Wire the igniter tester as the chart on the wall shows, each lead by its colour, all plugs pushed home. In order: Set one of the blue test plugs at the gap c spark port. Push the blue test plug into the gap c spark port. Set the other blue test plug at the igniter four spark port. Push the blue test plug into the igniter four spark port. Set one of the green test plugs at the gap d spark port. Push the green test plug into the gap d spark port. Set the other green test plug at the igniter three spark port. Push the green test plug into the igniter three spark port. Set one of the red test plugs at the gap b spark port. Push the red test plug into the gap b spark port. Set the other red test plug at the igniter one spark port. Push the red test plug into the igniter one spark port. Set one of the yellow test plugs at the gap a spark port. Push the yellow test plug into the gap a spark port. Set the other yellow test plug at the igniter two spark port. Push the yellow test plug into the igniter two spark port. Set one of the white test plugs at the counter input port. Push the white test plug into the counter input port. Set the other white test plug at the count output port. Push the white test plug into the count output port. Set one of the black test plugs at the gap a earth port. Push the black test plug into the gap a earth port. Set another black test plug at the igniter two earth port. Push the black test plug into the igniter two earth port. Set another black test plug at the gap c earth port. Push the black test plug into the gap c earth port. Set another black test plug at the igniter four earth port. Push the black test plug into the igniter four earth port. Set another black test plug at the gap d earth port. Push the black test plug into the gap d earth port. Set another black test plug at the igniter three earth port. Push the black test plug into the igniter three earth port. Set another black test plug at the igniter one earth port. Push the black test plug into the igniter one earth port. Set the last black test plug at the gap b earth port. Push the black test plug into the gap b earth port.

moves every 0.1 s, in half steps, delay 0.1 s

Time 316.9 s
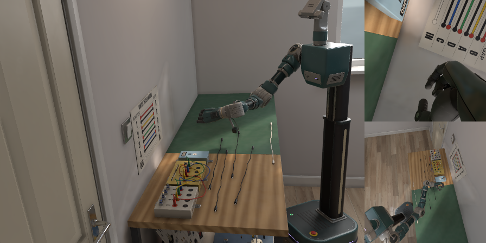C520 R513665717461536585409498460010t518529607i518565608m506544574r490540566l478539560e601651753

hold
hold
hold
hold
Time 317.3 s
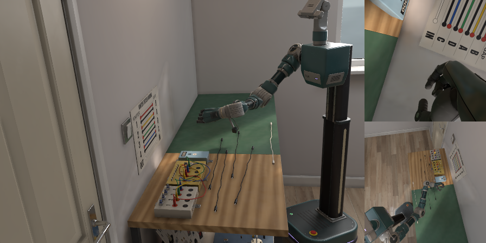C520 R512665716462536585409498460010t518529607i518565608m506544574r490540566l478539560e601651753

hold
hold
hold
R523500511497492497500
